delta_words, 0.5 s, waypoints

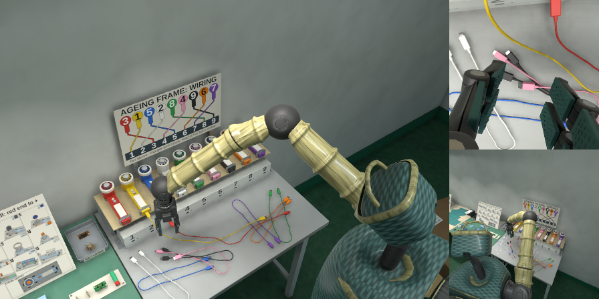R -195 1305 944, 0 100 0, 97 0 23, 51. Camera 1464, 1 68 73, 100 -2 0

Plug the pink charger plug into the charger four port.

R right 12 down 6 near 10 cw 49 tipleft 1 open 11
